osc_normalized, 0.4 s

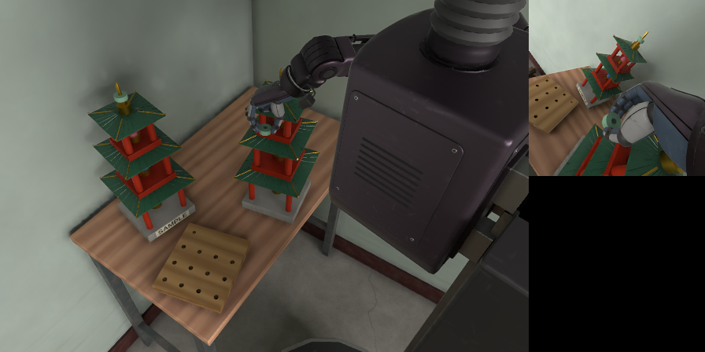R 411 -107 1138, 1 6 -100, 87 49 4, 20, tips 13 22 104, 20 55 105, 6 55 105, -8 35 48, -18 35 43. Base. Camera -63 350 1703, 49 -47 -74, -69 -72 0

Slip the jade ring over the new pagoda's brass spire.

[0.162, -0.329, 0.455, -0.071, 0.009, -0.172, 0.85, 0.000, -0.025, 0.011, 0.004, 0.006, 0.006, -0.004, 0.011, 0.011, 0.001, 0.005, -0.006, 0.000, 0.000, 0.000, 0.000, 0.000, 0.000]
